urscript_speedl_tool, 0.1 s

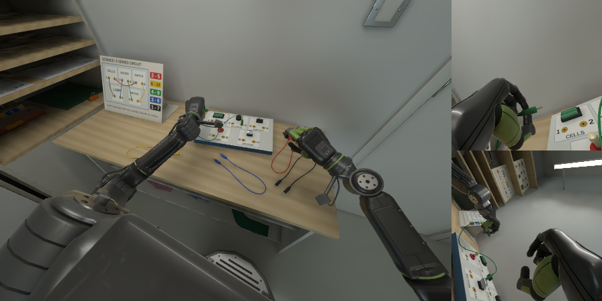R 205 352 367, -37 47 80, -55 -80 21, 9, tips 17 30 106, 18 65 107, 6 43 74, -10 40 66, -22 39 59. L -103 395 606, 5 70 71, 2 71 -71, 1, tips 18 -35 106, 19 -56 108, 7 -45 63, -10 -43 56, -22 -42 51. Base. Head 26 48. Camera 537, 0 74 67, 100 0 0

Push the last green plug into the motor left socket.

speedl(in_tool([0.002, 0.002, 0.002, 0.00, 0.00, 0.00]), a=5) # right
rq_move(230) # right
set_thumb([0.000, 0.000, 0.000]) # right
set_index([0.000, 0.000, 0.000]) # right
set_middle([0.000, 0.000, 0.000]) # right
set_ring([0.000, 0.000, 0.000]) # right
set_little([0.000, 0.000, 0.000]) # right
speedl(in_tool([0.153, 0.008, -0.028, 0.18, 0.24, 1.39]), a=5) # left
rq_move(255) # left
set_thumb([0.000, 0.000, 0.000]) # left
set_index([0.000, 0.000, 0.000]) # left
set_middle([0.000, 0.000, 0.000]) # left
set_ring([0.000, 0.000, 0.000]) # left
set_little([0.000, 0.000, 0.000]) # left
set_base([0.000, 0.000, 0.00])
set_head([0.00, 0.00])
